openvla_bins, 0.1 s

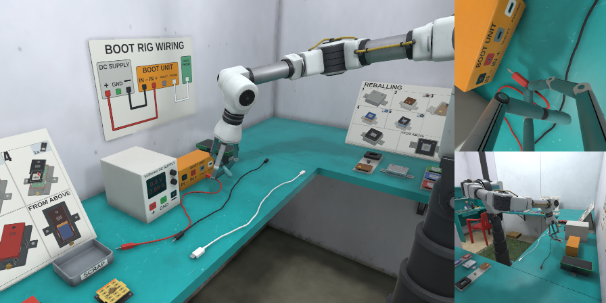R -41 79 953, -27 83 50, 75 50 -44, 29, tips 0 53 155, 3 1 195, -7 1 195. Base. Camera 487, -1 -93 -38

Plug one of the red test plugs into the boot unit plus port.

127 128 129 128 128 128 45 128 128 128 128 128 128 128 128 128 128 128 128
